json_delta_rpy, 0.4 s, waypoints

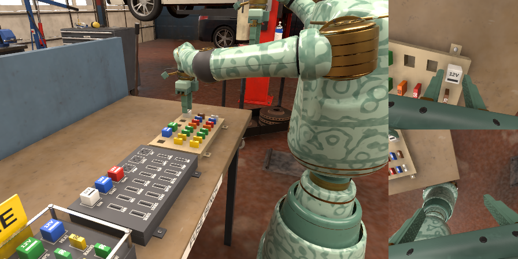R 331 -242 300, 0 0 -100, 0 -100 0, 110. L 548 -50 61, -1 1 -100, 0 -100 -1, 36. Base. Camera 172 838 427, 33 -84 -43, -93 -36 -1

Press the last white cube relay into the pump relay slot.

{"right": {"position": {"x": -0.1, "y": 0.3, "z": 0.1}}, "left": {"position": {"x": -0.1, "y": -0.8, "z": -17.9}, "rotation": {"roll": 0.0, "pitch": 0.0, "yaw": -0.1}}, "base": {"forward": 0.1, "left": 0.0, "turn_left": 0.0}}
